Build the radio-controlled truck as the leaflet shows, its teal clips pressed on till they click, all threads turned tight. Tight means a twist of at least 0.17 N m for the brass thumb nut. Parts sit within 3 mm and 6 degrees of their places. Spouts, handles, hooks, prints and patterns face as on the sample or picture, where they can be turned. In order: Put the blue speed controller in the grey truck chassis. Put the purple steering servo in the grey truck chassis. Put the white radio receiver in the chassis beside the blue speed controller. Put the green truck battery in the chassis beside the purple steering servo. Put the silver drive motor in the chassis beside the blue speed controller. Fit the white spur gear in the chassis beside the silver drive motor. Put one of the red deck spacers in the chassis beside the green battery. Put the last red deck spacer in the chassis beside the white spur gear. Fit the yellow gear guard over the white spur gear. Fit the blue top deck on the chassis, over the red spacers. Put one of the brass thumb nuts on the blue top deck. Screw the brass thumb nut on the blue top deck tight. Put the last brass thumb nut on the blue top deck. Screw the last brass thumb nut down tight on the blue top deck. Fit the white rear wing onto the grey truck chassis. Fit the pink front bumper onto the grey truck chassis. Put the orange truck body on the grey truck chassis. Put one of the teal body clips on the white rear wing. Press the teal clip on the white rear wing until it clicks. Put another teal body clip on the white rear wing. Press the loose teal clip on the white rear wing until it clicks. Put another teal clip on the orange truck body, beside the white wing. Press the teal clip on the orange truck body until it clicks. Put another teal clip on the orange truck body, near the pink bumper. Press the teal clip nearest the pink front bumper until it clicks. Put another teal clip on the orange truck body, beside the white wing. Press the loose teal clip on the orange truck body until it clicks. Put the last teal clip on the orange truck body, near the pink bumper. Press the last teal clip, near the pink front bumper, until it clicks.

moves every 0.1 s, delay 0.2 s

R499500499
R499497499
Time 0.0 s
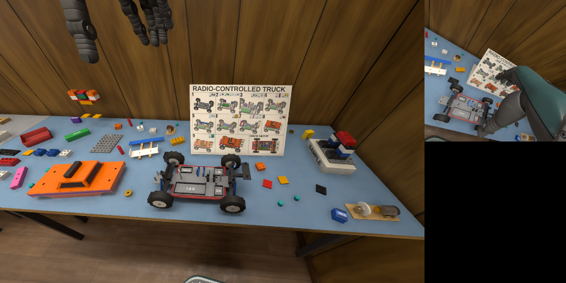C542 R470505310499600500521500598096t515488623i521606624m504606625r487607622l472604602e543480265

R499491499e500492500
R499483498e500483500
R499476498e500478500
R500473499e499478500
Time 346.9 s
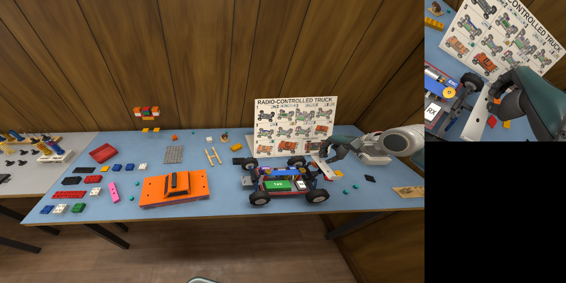C542 R612603342499600505494495600012t515534624i523560625m506561626r490540566l479539560e625556234

R498512498
R499512499
R498512499
R499515499
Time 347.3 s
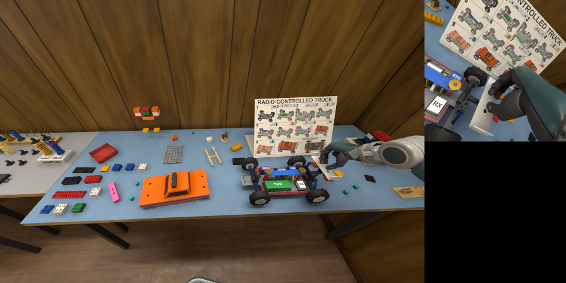C542 R612608340499600506497494600012t515534624i523560625m506561626r490540566l479539560e625557231

R499513499t500497501
Rt500497501
R499508499t500495501
R499501500t500494502
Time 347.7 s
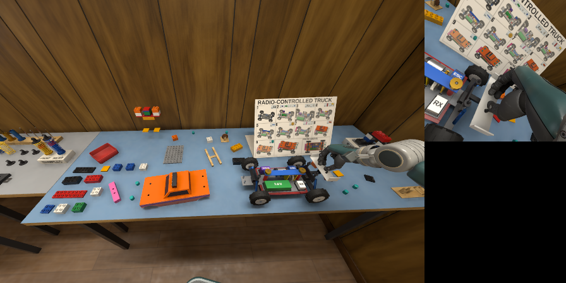C542 R612610340499600507497493600009t515536623i523560625m506561626r490540566l479539560e626558232

R499494500t500493502
R499488499
R498486498t500495501
R498491498t500501500
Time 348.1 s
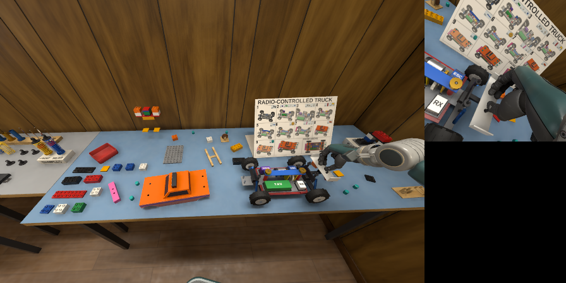C542 R612609340498600505497495600012t515533624i523560625m506561626r490540566l479539560e625558231

Rt500503499
R499499500
hold
R497495499t500495500i500506500m500505500
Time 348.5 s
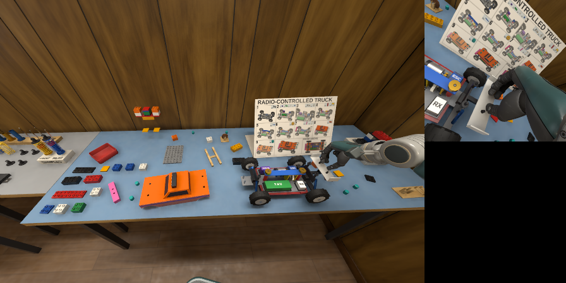C542 R612606339499600506497494600014t515531625i523560625m506561626r490540566l479539560e625557231

R496487499500498500500t500489500i500511500m500511500
R489484498500494499500t500488500i500513500m500512500
R478487497500487499500
R469493496499482500500
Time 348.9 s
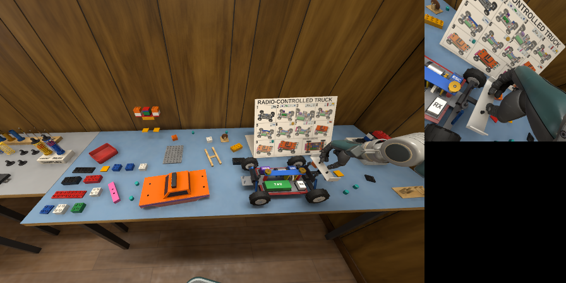C542 R611604339498600506496494600022t515528624i523565625m506565626r490540566l479539560e625557230

R467495496499480500500
R467496495499480500500t500499500
R467497494499481499500
R466497494499482499500
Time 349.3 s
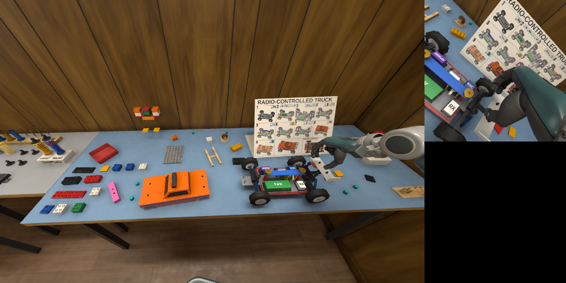C542 R601600338498600505474495596038t515520624i523574625m506573626r490540566l479539560e625556233

R466497494499482500500
R467497494499482500500
R467498494499481499500
R467497493499481499500
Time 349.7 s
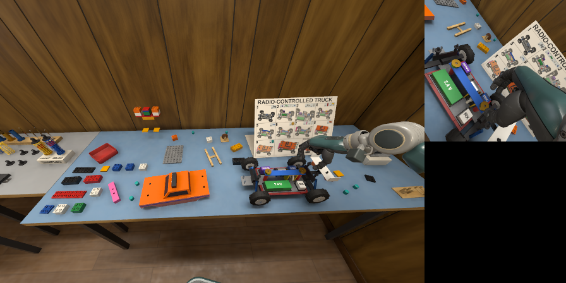C542 R587599336498600503449497586039t515520624i523574625m506573626r490540566l479539560e625557236

R467497493499482499500
R468497493499482500500
R468498494500482500500e497493517
R471497494500484499500e497492516
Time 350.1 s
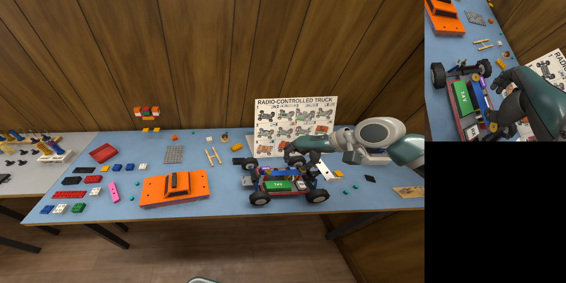C542 R574598334499600501428499569039t515520624i523574625m506573626r490540566l479539560e624558243

R475497494500487499500e497496514
R482498496500491500500e497501510
R492499498500496500500e499501505
Re500501501
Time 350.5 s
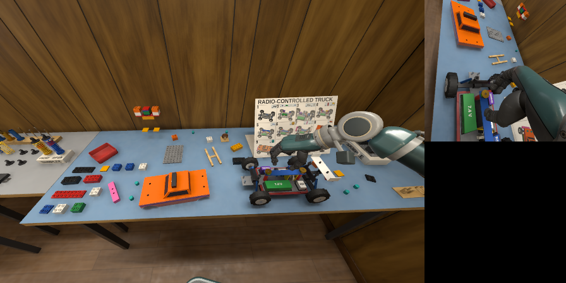C542 R563597331500600500414500551039t515520624i523574625m506573626r490540566l479539560e622555249

R499500499500500500500
R499499499
B500502500
B498510500
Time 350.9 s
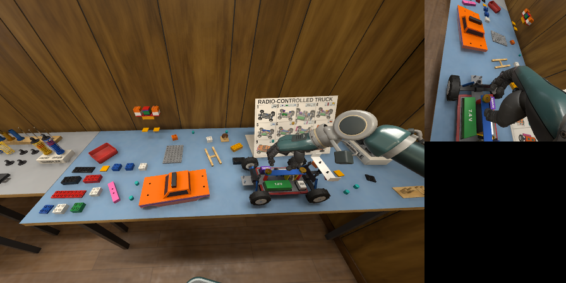C542 R561596331500600500412500547039t515520624i523574625m506573626r490540566l479539560e622555250

B495521500
B492534501
B490544501
B488553501
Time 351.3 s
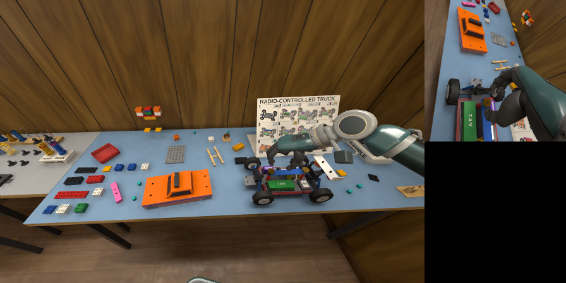C542 R560596331499600500412499547039t515520624i523574625m506573626r490540566l479539560e622555250

B486559501
B485564501
B485566501
B485567501
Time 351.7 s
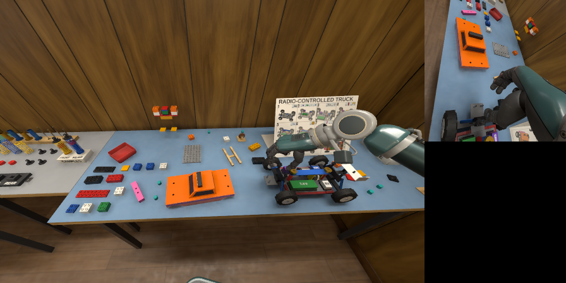C542 R560596331500600500412500547039t515520624i523574625m506573626r490540566l479539560e625555251

B485565501
B486561501
B487555501
B489548501
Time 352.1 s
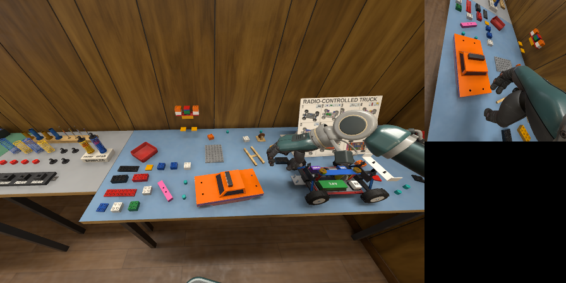C542 R561596331500600500412500547039t515520624i523574625m506573626r490540566l479539560e625555250

B491539500
B494528500
B496516500
hold
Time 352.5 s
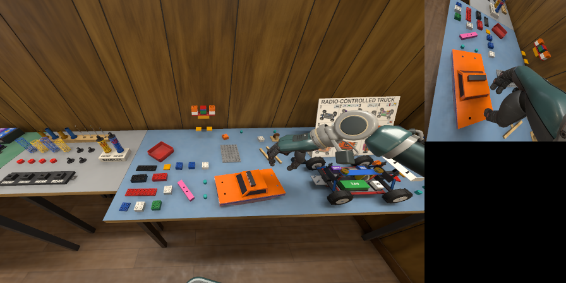C542 R561596331500600500412500547039t515520624i523574625m506573626r490540566l479539560e624555250

hold
hold
hold
hold
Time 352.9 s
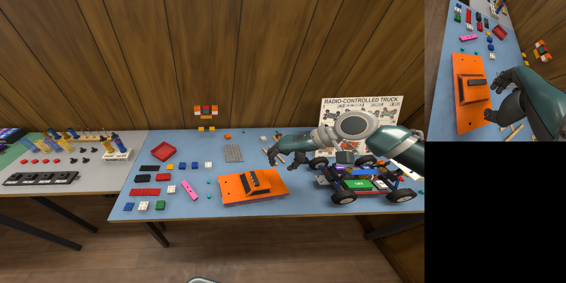C542 R561596331500600500412500547039t515520624i523574625m506573626r490540566l479539560e622555250

hold
hold
hold
R491503499500497500500
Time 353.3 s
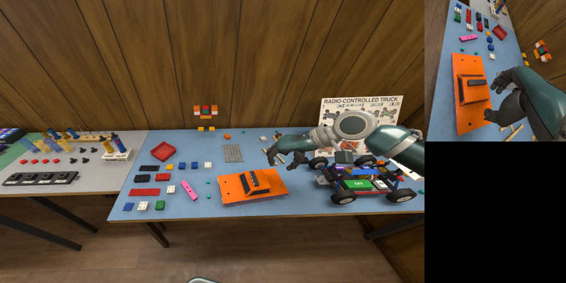C542 R561596331500600500412500547039t515520624i523574625m506573626r490540566l479539560e622555250

R481507500500493499500
R469511500500489499500
R462514501499486499500
R456517500499483499500
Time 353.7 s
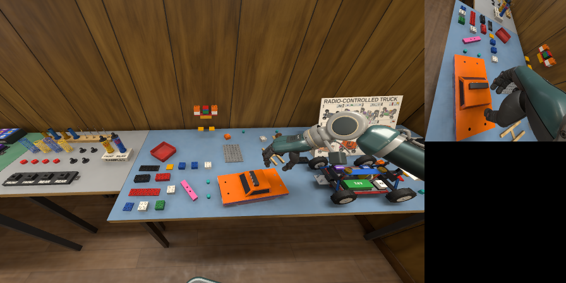C542 R556598331501600500409500542039t515520624i523574625m506573626r490540566l479539560e621556253

R452519501500481498500e482506536
R450520500500481498500e478507538
R449520499500482498500e474508539
R449520498500482498500e472511537
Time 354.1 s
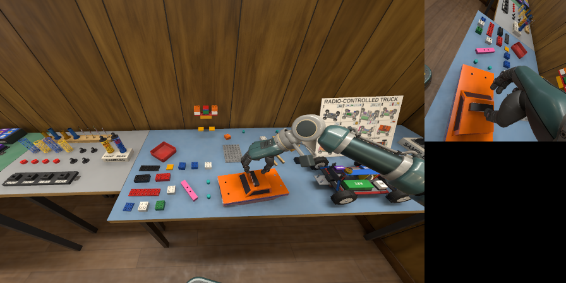C542 R538606331503600500402503518039t515520624i523574625m506573626r490540566l479539560e615559266

R449519498500482499500e469511536
R449519498500482499500e464511536
R450520498501483498500e463511533
R450520498501483498500e460511531
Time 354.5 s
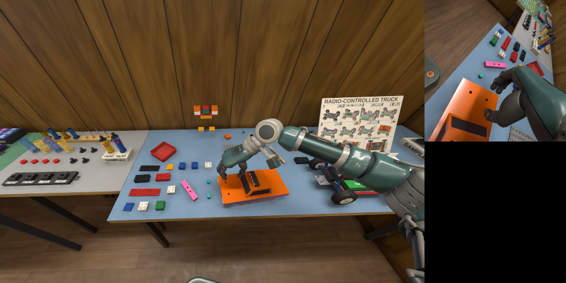C542 R517614331505600500400505492039t515520624i523574625m506573626r490540566l479539560e603562282

R450520498501482499500e458513528
R450519498501482499500e454512526
R452520498501483498500e452512523
R455519498501484499500e453511519
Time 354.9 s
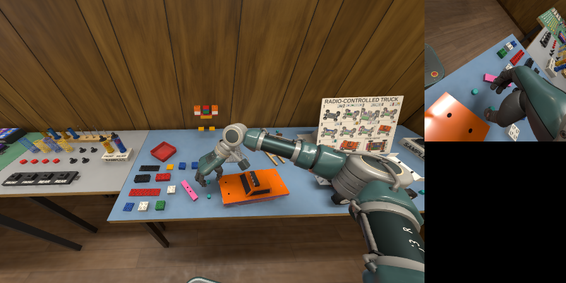C542 R497623331507600503406508466039t515520624i523574625m506573626r490540566l479539560e586567296

R460516498502486499500
R469512497502489499500
R478509497501493500500
R489505498
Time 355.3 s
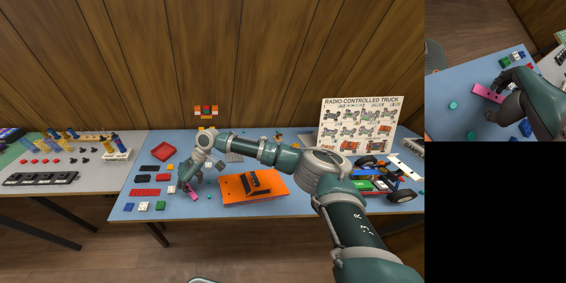C542 R479630330508599506416510447039t515520624i523574625m506573626r490540566l479539560e567571304

R497501499500499500500
hold
hold
hold
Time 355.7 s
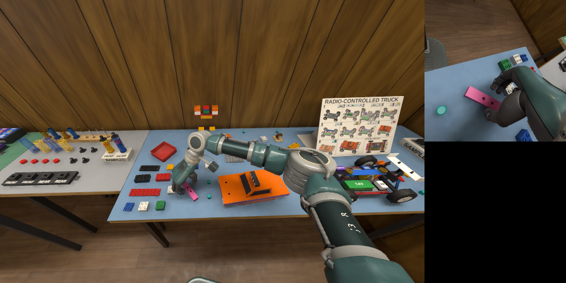C542 R475632329508599507419511443039t515520624i523574625m506573626r490540566l479539560e560573305

hold
R500505500500497500500
R500511500500495500500
R500514499500496500500
R500512499500498499500
R500507499
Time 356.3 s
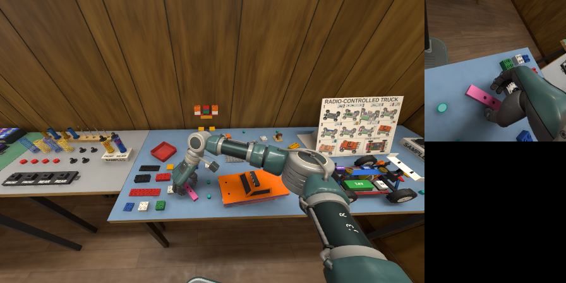C542 R475634330508599507421510440039t515520624i523574625m506573626r490540566l479539560e559574305

hold
hold
hold
hold
hold
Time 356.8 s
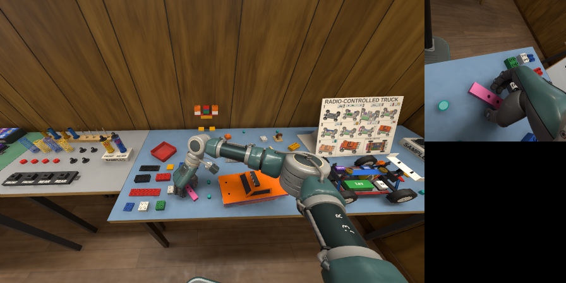C542 R476638330508599507422511439039t515520624i524574625m506573626r490540566l479539560e559576305

R500501499i501499500
Rm500501500
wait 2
Rt500505500i500495500m500495500
hold
Ri499495500m500495500
Rt500504500i499495500m500495500
Rt500504500i500495500m500495500
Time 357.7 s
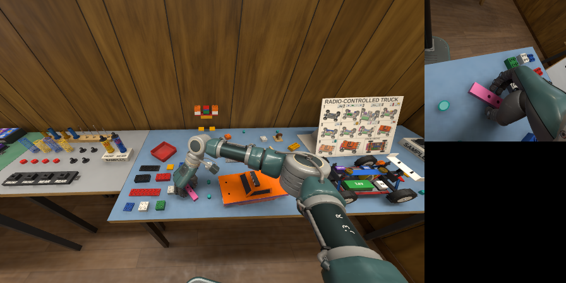C542 R476638330508599507422511439031t515524624i524570625m506569625r490540566l479539560e559576305

Ri500495500m500495500
Rt500504500i500495500m500495500
Rt500504500i500495500m500495500
Rt500499500i500495500m500499500
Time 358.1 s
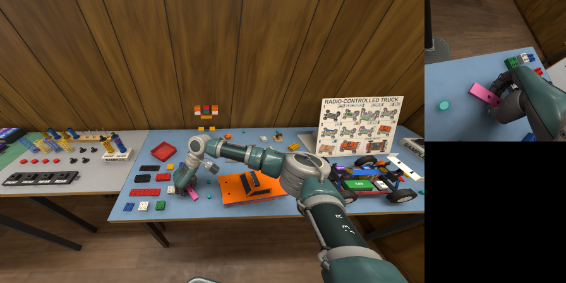C542 R476638330509599507422511439022t515528624i524564625m506564626r490540566l479539560e559576305

Rt500507498i499497499m500497498l500500499
Rt502519494i498493497m500492496r500500497l500500498
Rt503530489i498488495m499487494l501500497
R499496499t503531488i498486495m499486494r500500497
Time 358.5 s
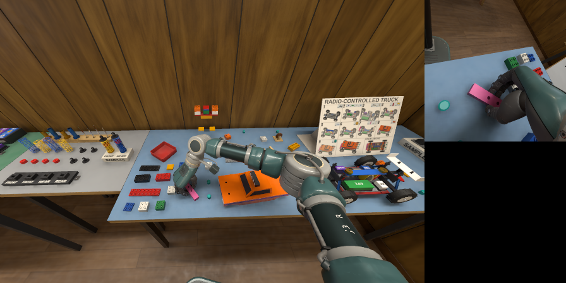C542 R476638330509599507422511439019t515528624i524561626m506562625r490540566l479539559e559576305

R499488499i498485494m499485493r500500497l501500497
R499483500r500500497
R499482500r500500497l500500498e502488502
R500486499r500500497l500500498
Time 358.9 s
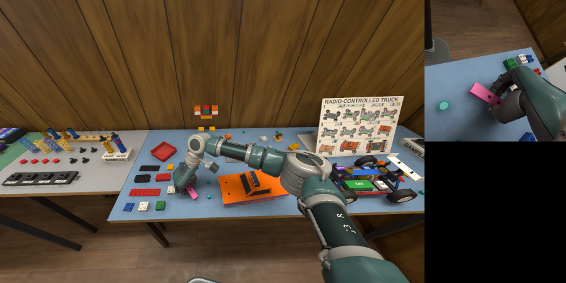C542 R476635329509599507422511439016t515530624i523562625m506561625r490540562l479539556e559575305

hold
R499498499r500501497l500501498
hold
hold
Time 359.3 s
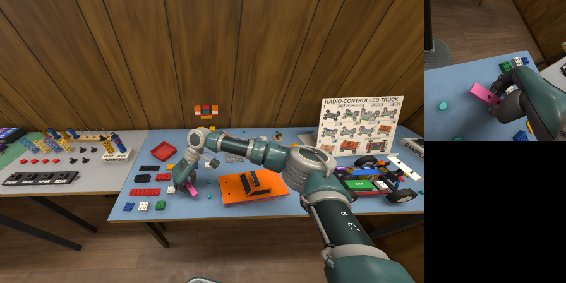C542 R476630330509599507422511439016t515530624i523561625m506561625r491539559l479539554e560571306

R500491499r499501499l500501499
R503481499
R511471500500501500500
R520466500500502500500r500502499l500501499
R533467501500504500500e531481493
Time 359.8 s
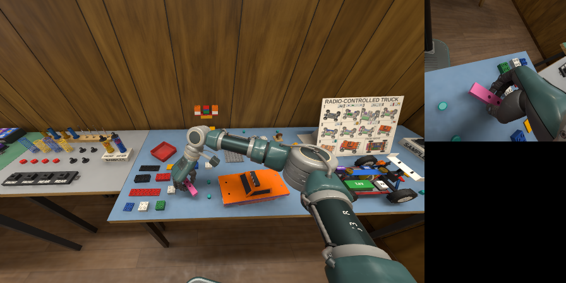C542 R476627329509599507422511439016t515530624i523561625m506561625r490541557l478541552e560570306

R543472501500506500500
R550480501500507500500
R552486501500508501500
R553491502499508500500e543495476
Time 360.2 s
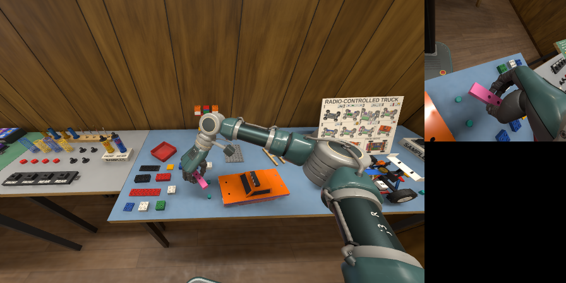C542 R489614330508599507419511443016t515530624i523561625m506561625r490543556l478542551e573563303

R554494502499508500500e538495476
R553495502500508500500e537497473
R554497502500508500500e534499472
R554499502500508500500e531501471
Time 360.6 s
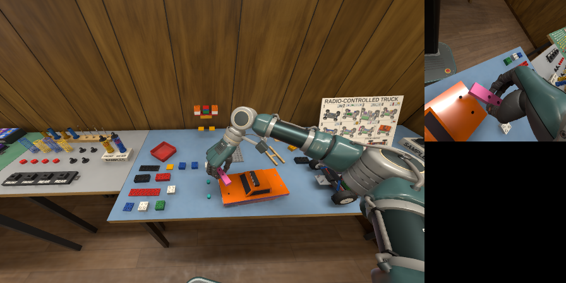C542 R511609331508600505412510453016t515530624i523561625m506561625r490543556l478542551e590561293

R554501502500508500500e528502471
R553501502500508500500e524500473
R554501502499508500500e522498473
R554500503500508500500
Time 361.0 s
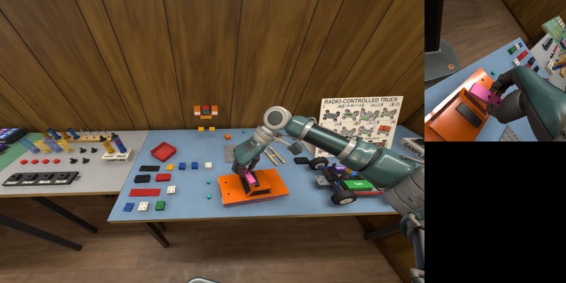C542 R534609333508600505407509463016t515530624i523561625m506561625r490543556l478542551e604561281

R554500502500508500500
R554500502500508500500
R554500502500508500500
R554501502500507500500e509499484
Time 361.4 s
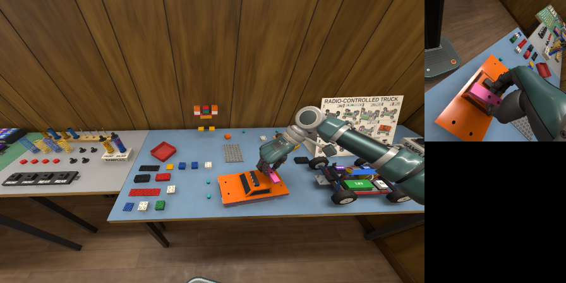C542 R557609334507600503404508474016t515530624i523561625m506561625r490543556l478542551e612560270

R553500503500507500500e507496487
R553500503500508500500
R554500502500508500500
R554502502500508500500
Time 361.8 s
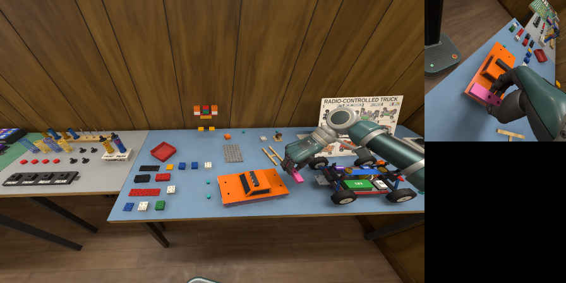C542 R580610335507600503401507485016t515530624i523561625m506561625r490543556l478542551e617560262

R553505502500508499500
R545513501500507499500
R535520501500506500500e497505504
R520521501e496506505
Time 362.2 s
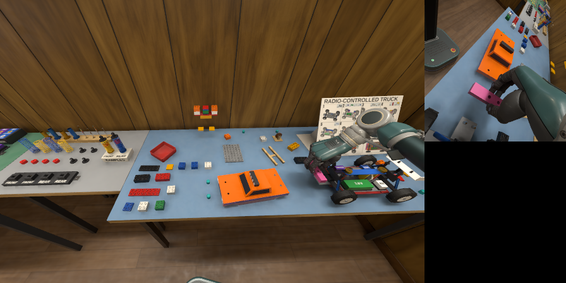C542 R603611336506600502400506497016t515530624i523561625m506561625r490543556l478542551e618561260

R508518500501502499500e498506503
R501511500e499503503
Re499502502
hold
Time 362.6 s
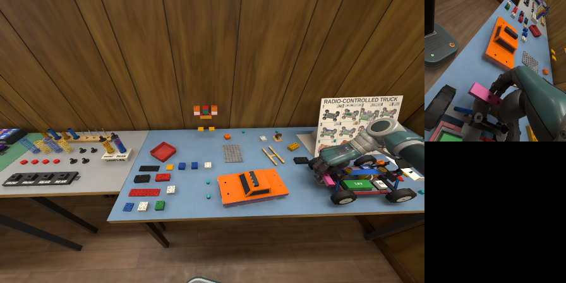C542 R614620337506600501400506503016t515530624i523561625m506561625r490543556l478542551e617564261

hold
hold
hold
R498498499
R497498498
